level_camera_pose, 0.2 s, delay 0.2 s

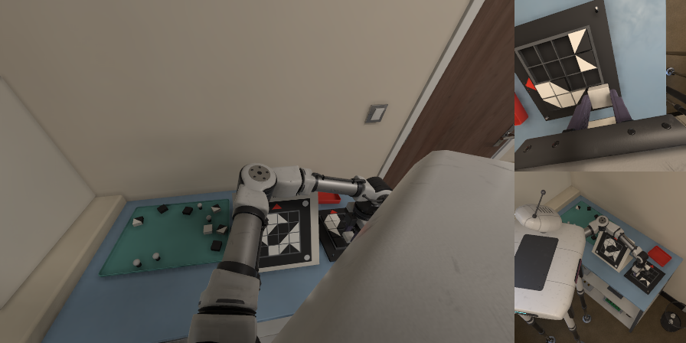R 349 572 369, -1 100 -1, 10 0 -100, 35. Base. Head -40 37. Camera 667, 0 60 80, 100 0 0
R587643342499600499510500400035 B500500500 E500500

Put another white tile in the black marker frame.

R592651346500600500512500401000
